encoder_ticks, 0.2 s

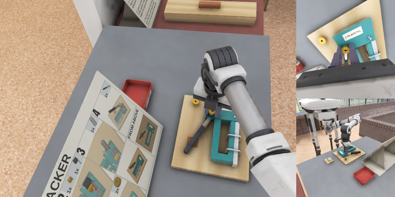R joints -58 108 83 116 72 89 38, 667 -17 56, 0 1 -100, -99 13 0, 20. Torso joints 533. Base. Camera 640 393 741, 28 -49 -83, -94 -33 -13
1388,3272,2990,3367,2862,3060,2485,20,533,0,0,2048

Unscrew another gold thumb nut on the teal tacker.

1386,3285,2999,3369,2855,3043,2175,0,534,0,0,2048
